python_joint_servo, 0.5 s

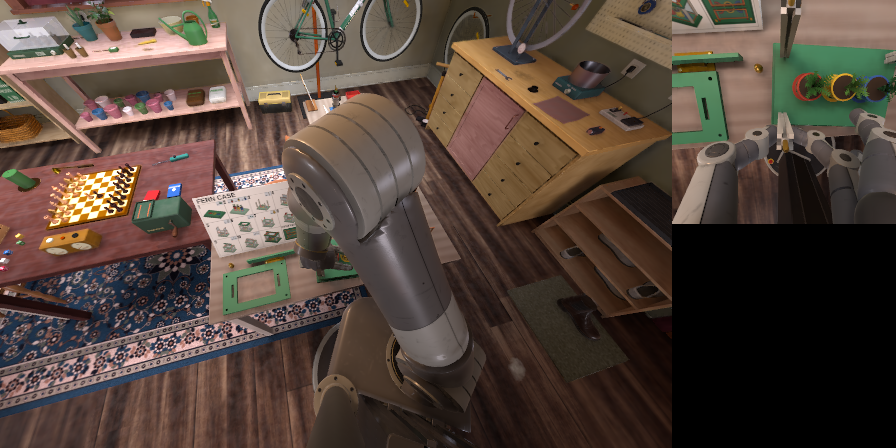R joints -67 29 -8 137 -30 9 151, 289 317 154, 18 4 -98, 40 -91 3, 12, tips 0 -18 173, 30 94 176, 0 17 176, -30 106 172. Torso joints 893. Base. Head 16 58. Camera 4 174 947, 50 15 -85, 28 -96 0
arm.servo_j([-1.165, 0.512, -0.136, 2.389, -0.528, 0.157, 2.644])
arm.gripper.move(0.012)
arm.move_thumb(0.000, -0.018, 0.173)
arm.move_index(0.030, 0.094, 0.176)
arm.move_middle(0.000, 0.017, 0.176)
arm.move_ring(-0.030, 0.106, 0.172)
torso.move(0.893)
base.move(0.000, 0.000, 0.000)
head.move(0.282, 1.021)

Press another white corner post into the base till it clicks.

arm.servo_j([-1.171, 0.554, -0.147, 2.377, -0.520, 0.129, 2.652])
arm.gripper.move(0.000)
arm.move_thumb(0.000, 0.003, 0.164)
arm.move_middle(0.000, -0.017, 0.158)
arm.move_ring(-0.030, 0.108, 0.171)
torso.move(0.891)
head.move(0.280, 1.021)
